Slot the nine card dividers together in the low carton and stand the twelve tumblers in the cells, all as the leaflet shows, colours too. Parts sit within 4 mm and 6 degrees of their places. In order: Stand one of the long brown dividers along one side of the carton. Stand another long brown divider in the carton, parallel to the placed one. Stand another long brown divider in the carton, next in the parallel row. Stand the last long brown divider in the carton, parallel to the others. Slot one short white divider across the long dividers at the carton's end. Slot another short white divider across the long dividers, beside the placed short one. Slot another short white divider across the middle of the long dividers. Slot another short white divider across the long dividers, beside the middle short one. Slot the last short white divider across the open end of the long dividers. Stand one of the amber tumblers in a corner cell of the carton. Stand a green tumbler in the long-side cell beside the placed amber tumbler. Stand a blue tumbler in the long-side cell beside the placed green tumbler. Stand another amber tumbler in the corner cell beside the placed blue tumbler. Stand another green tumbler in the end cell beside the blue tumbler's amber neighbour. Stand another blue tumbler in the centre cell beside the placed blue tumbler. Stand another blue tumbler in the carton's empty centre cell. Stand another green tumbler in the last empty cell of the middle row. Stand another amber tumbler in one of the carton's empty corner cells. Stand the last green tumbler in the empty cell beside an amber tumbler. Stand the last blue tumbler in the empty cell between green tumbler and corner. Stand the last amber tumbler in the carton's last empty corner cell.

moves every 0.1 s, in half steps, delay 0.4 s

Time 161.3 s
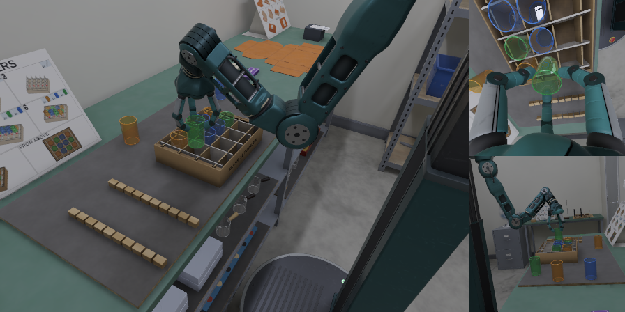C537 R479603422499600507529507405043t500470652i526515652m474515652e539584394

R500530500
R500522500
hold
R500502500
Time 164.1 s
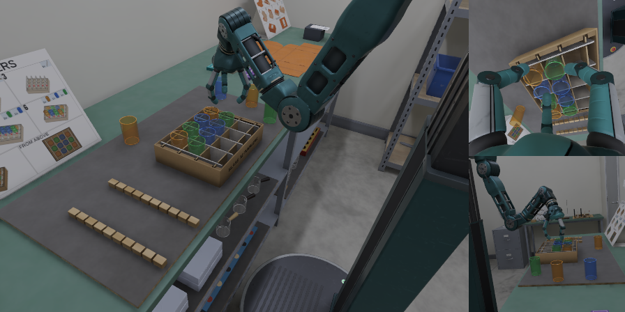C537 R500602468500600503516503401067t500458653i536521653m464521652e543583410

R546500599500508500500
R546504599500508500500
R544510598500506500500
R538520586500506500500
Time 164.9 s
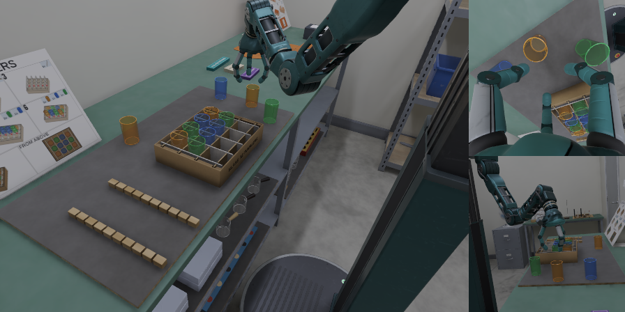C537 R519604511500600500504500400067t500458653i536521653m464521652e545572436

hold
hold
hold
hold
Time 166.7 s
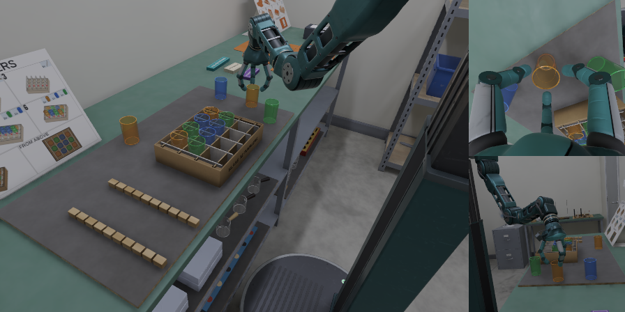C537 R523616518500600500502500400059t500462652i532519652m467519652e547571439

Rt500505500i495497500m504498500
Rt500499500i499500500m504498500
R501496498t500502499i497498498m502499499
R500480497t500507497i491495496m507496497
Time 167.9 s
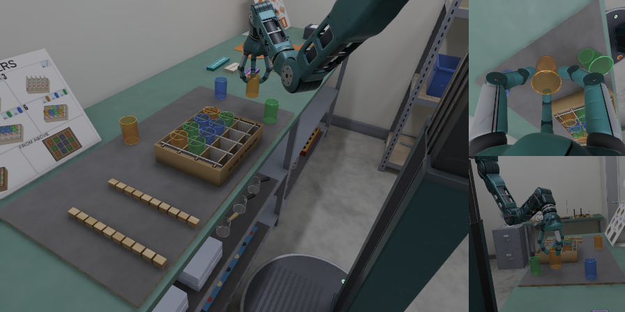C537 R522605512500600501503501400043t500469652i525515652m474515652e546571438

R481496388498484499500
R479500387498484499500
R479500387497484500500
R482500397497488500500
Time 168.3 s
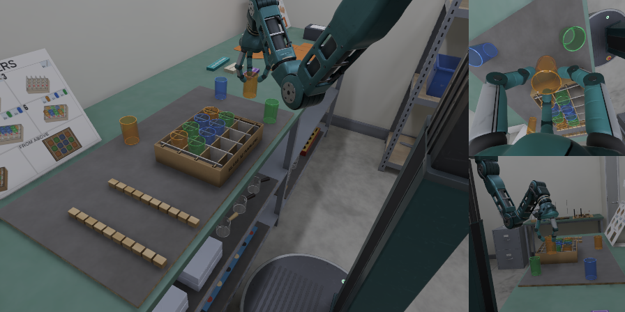C537 R518597490500600501515501401043t500469652i525515652m474515652e546578427

R485502409498494499500
R489502432498496499500
R492502454
R494500478
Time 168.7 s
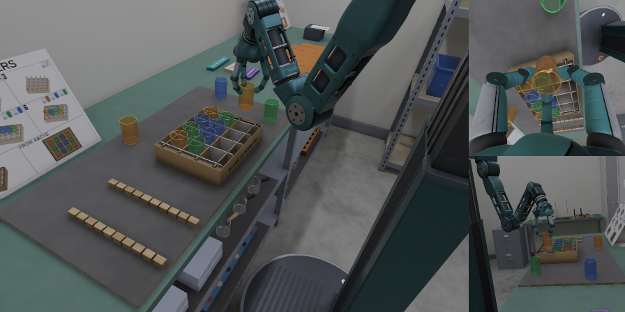C537 R514596466500600501526501404043t500469652i525515652m474515652e549583413

R498500493
R500500500497500500500
hold
hold
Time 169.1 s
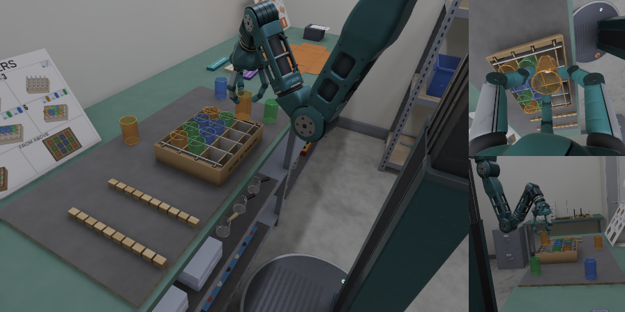C537 R511596453500600501529501404043t500469652i525515652m474515652e551586405

hold
R502516501
R503534502
R502542501499500502500
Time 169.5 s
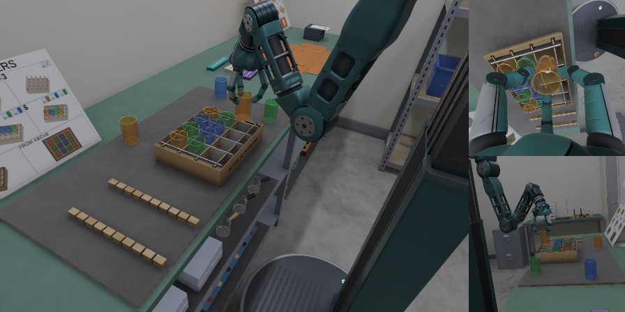C537 R511597453500600500529500404043t500469652i525515652m474515652e551586405

R500544500
R500552500
R500554500
R501548498
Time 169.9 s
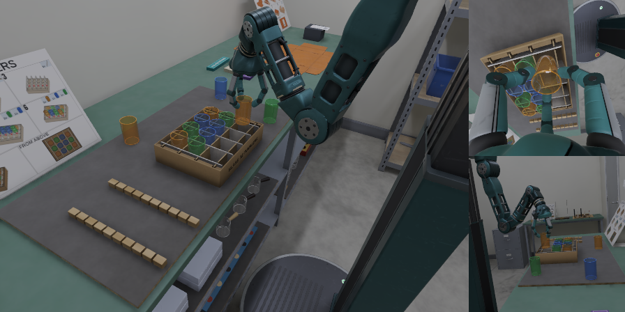C537 R512601453500600499529499404043t500469652i525515652m474515652e553586403

R501540498
R500530500
R500522500
R500512500
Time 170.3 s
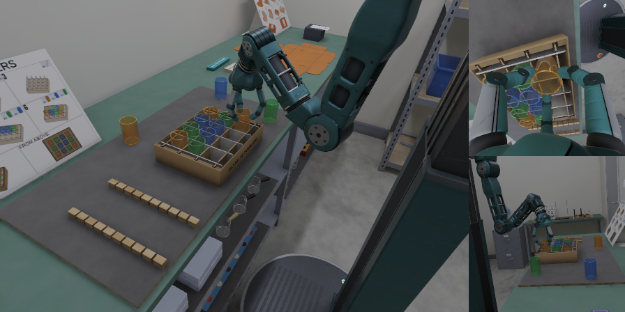C537 R511612453500600499529499404043t500469652i525515652m474515652e558588399

hold
hold
hold
Rt500511496i487491494m512492495
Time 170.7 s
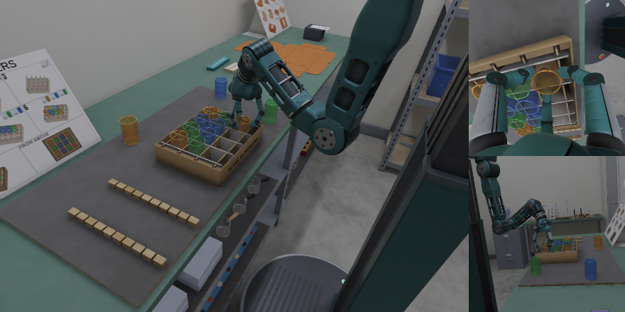C537 R512618453500600499529499404043t500469652i525515652m474515652e561588396

Ri487491494m512492495
Ri487491494m512492495
Ri487491495m512492495
Rt500508497i490493496m509494496
Rt500503499i497498499m503498499
R500498500t500499500i501500500m499500500
R500496500t500499500m499501500
R499494502t500498500i501501500m498501500
R500482500t500498500i502501500m498501500
R503468502t500498500
R511450516500502500500t500493500i508504500m494504500
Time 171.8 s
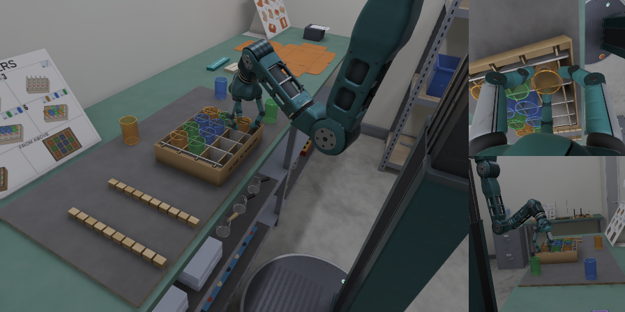C537 R512618453500600499529499404046t500468652i527515652m473516652e561588396

R523440530501506498500t500492500i508505500m493504500
R537446550503514500500
R551462568503522500500
R559480579506526499500
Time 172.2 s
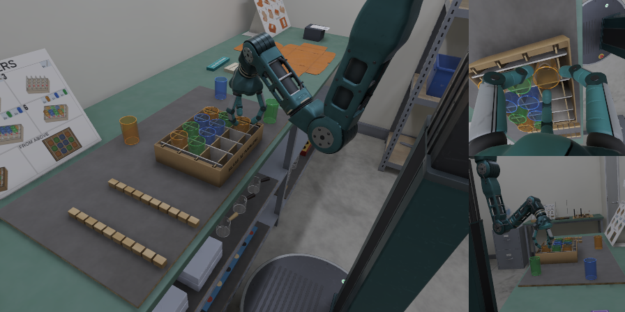C537 R512613453499600499529500404051t500465652i529516652m471517652e560588397

R559494582506526499500
R560504580506526499500
R559510579506526499500
R551522568507522498500m499500500
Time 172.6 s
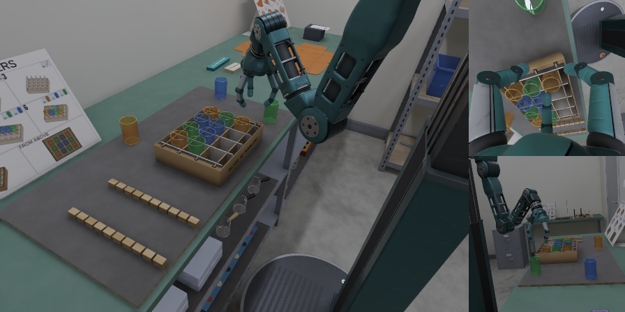C537 R521603465499600501517502401066t500458652i536521653m464521652e556586405

R539532554506516499500
R524536531503510500500
R510530513503504500500
R502518501
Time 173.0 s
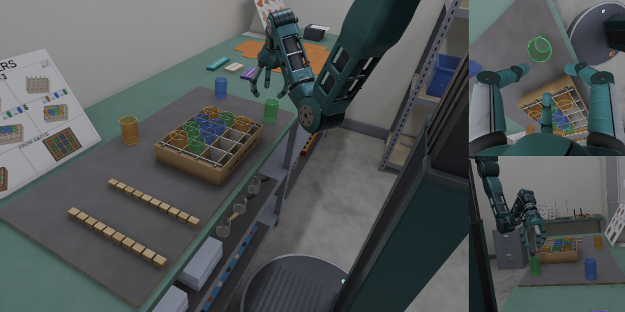C537 R534604483500600505498505400067t500458652i536521653m464521652e556585412

R498506499
hold
hold
hold
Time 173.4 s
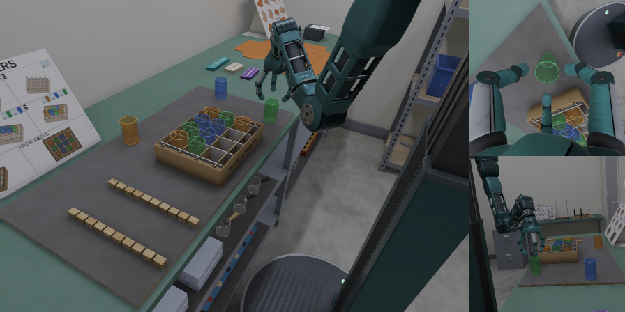C537 R538611489501600507491507401067t500458652i536521653m464521652e558585413

R500516500i499499500
R500532500t500504500i494497499m505497500
R500536500t500502500i498499500m501499500
R500528500t500502500i497499500m502499500
R500520500t500506499i493496499m507496499
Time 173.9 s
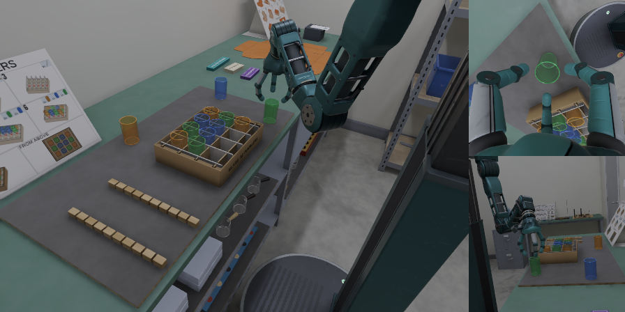C537 R538611489501600507492507401067t500458652i536521653m464521652e558585413

R499510502t500505500i496498500m504498500
R500504500i496498500m504498500
Rt500504501i497498501m503498501
R500500500t500504500
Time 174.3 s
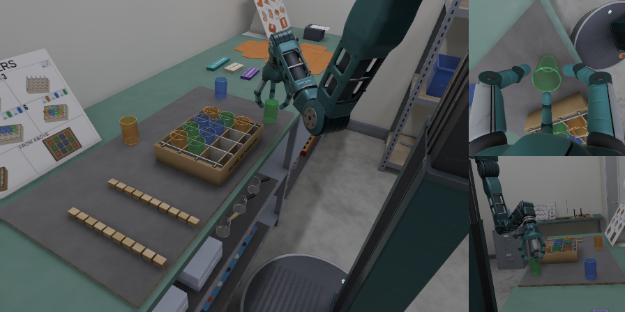C537 R538618489501600507492507401062t500460652i533519652m466520652e559586410

Rt500505500i496498500m504498500
R500496500t500505500i499500500m504497500
R498482499t500500499m504497500
R495464496t500503499i495497498m503498499
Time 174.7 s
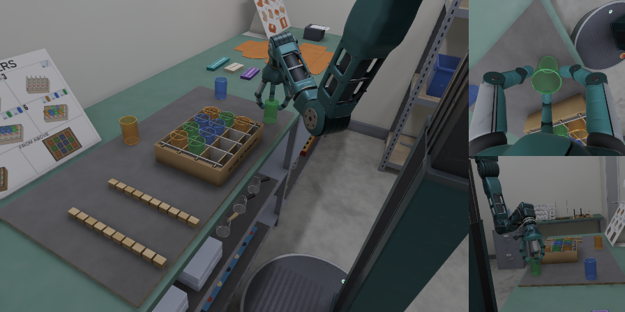C537 R538619489501600507492507401049t500467653i528516653m471517652e559586410

R490442487t500507497i489494496m508495496
R482428474500498500500t500512496i485491494m513493494
R469430452500492500500t500512496i485491494m514492494
R456440435498484499500m513493495
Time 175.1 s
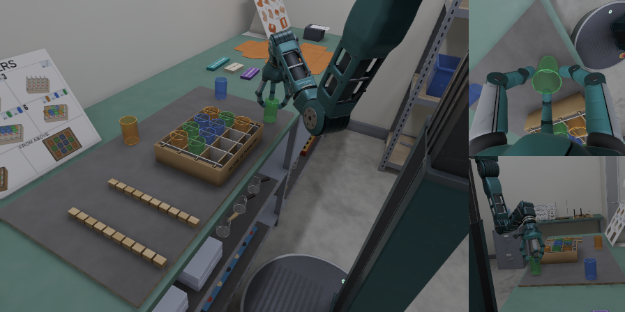C537 R538617489501600507492507401046t500468653i528516653m474515653e559586410

R447456423498478499500
R444470418498474499500
R442484414498474499500
R442492414497476500500
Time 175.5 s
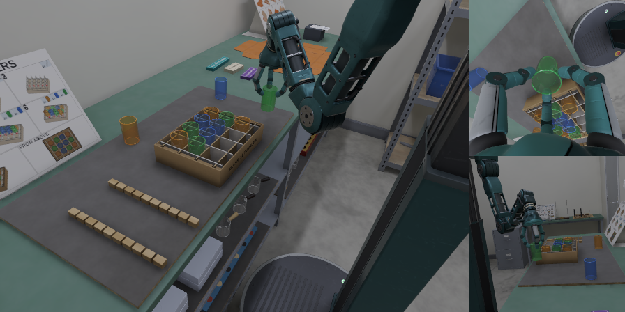C537 R533603481500600508496508400043t500470652i526515652m475515652e556585412

R440498413497478500500
R442500414497480500500
R447502420499484502500
R454502431499488502500
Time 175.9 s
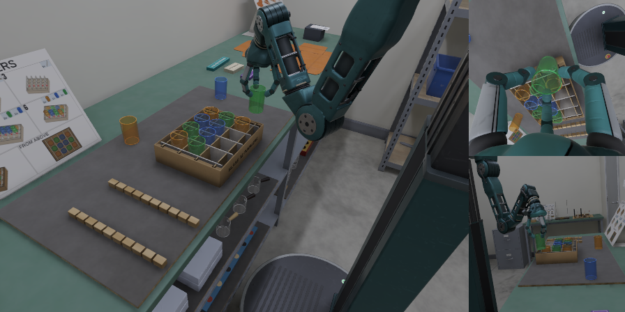C537 R522597466500600508512508401043t500470652i526515652m475515652e554586406

R466500449
R477500468
R489500484
hold
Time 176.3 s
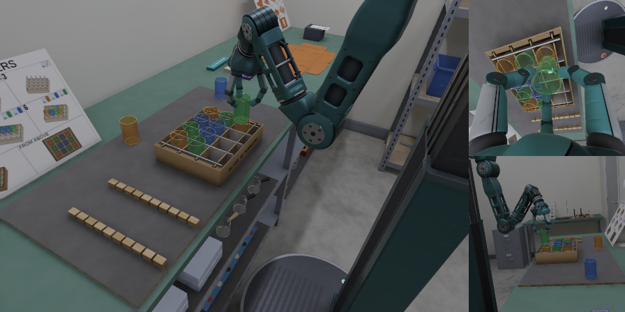C537 R510596448499600508526508404043t500470652i526515652m475515652e554587400

hold
hold
hold
R499516502497500500500
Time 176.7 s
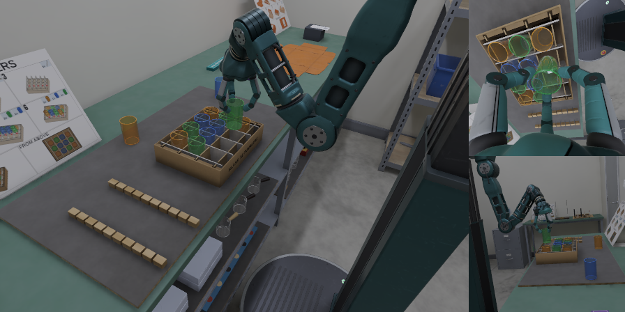C537 R505597440498600507528507404043t500470652i526515652m475515652e552587398

R500534503496500499500
R502544501
R500546500
R500550500
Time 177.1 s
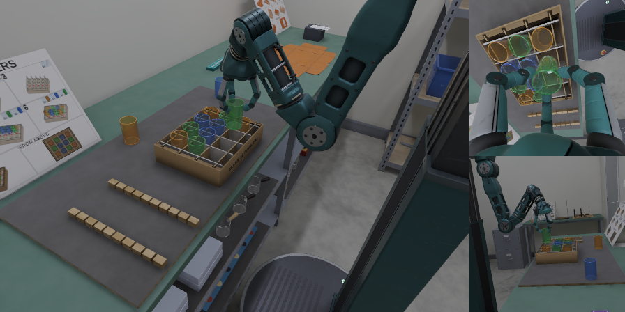C537 R505597440498600507528507404043t500470652i526515652m475515652e552587398

R500552500
R500548500
R500540500
R501530498
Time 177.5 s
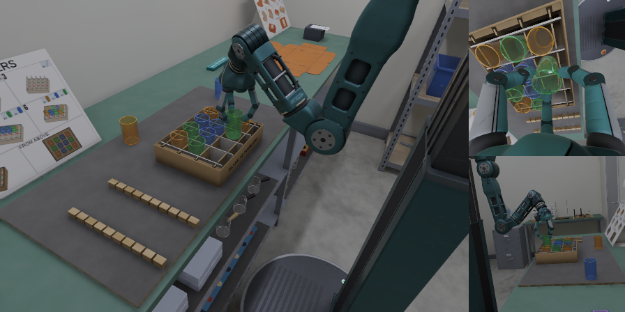C537 R505606440499600505528505404043t500470652i526515652m475515652e557588396

R501522498
hold
R500504500
hold
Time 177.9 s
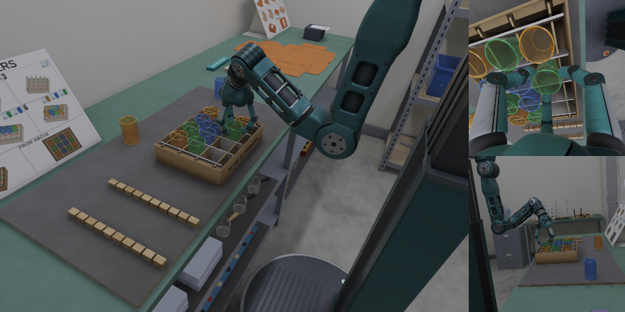C537 R505616440499600505528505404043t500470652i526515652m475515652e562588393

hold
hold
R500498500t500505499i493495498m507496498
Rt500501500i499500500m501500500
R500498500t500499500i501500500m499500500
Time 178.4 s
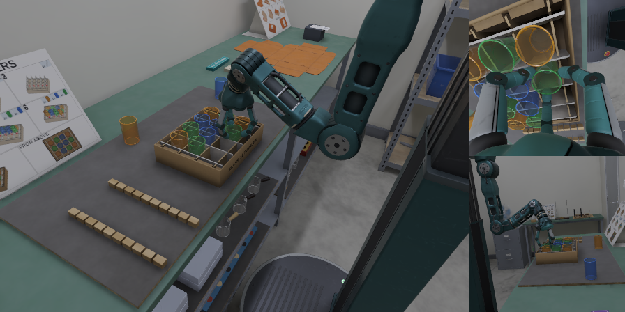C537 R505618440498600505528505404043t500469652i526515652m474515652e564588392

R500494500t500499500i501501500m499501500
R500480500t500498500i502501500m498501500
R500466503t500501500i499500500m501500500
R498456509t500495500i504502500m496503500
R496454522t500491500i508505500m492505500
R492464551
R489478582m494503500
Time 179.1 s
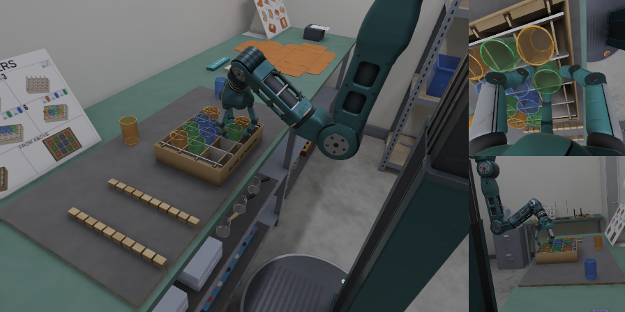C537 R505616440498600505528505404048t500467652i528516653m473516652e563588393

R486490599503500500500t500498500
R485498606504500501500
R485500606504500501500
R485500606504500501500
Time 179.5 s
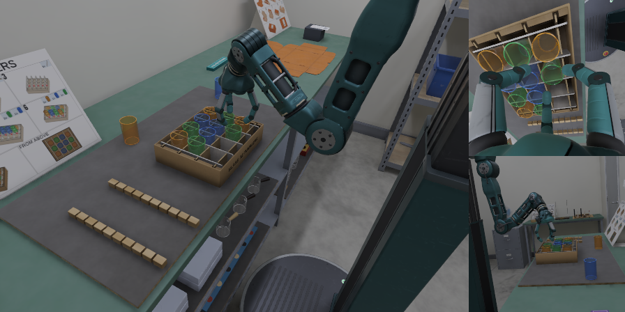C537 R504608446498600505528505404062t500460653i534520653m466519653e556587397

R484500605506500502500
R484500605506500502500
R484500605506500502500
R485500606
